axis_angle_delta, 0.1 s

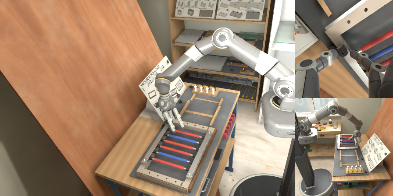R 687 -53 952, -3 3 -100, -64 76 4, 31, tips 0 -29 176, 30 125 157, 0 26 178, -30 124 157. Base. Camera 372 1226 2060, 26 -78 -58, -97 -23 -12

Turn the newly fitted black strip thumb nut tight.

position: 0.0 -0.1 -0.4; rotation: 0.01 0.00 1.00 25.9; gripper: 2.2; thumb: 0.0 0.4 0.0; index: 0.0 0.0 0.0; middle: 0.0 -0.4 0.0; ring: 0.0 0.0 0.0
